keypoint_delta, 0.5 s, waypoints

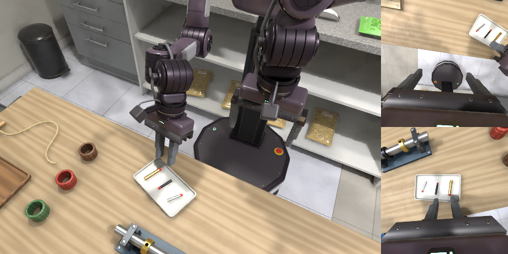R -62 552 364, -13 93 -34, -77 12 63, 29. L 148 437 354, 0 100 0, -91 0 42, 110. Camera 610, 0 77 64, 100 0 0

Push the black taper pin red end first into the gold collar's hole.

R503507453503517551528509541 L500500501499500499499500499
